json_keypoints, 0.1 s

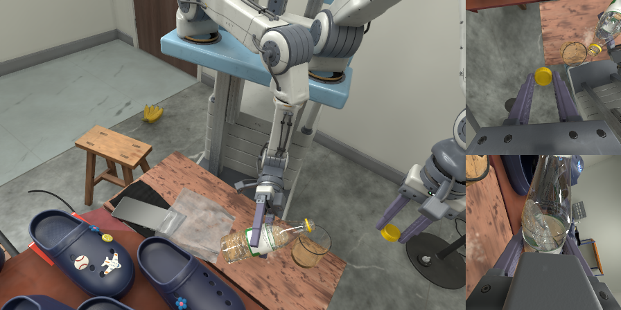R 718 191 801, 97 16 -18, 23 -41 88, 57. L 665 405 957, 0 0 -100, -26 -97 0, 30. Camera 1042 178 1382, -69 -18 -70, -37 92 12
{"right": {"points": [601.1, 171.7, 822.0, 708.9, 206.9, 766.9, 726.4, 175.4, 834.5]}, "left": {"points": [664.6, 405.0, 1076.6, 658.1, 381.1, 956.5, 671.1, 429.8, 956.7]}}

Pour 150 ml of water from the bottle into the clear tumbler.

{"right": {"points": [598.0, 175.1, 810.2, 709.6, 203.5, 760.2, 721.9, 181.1, 829.7]}, "left": {"points": [664.4, 404.9, 1076.8, 659.2, 385.7, 956.7, 669.6, 424.9, 956.9]}}
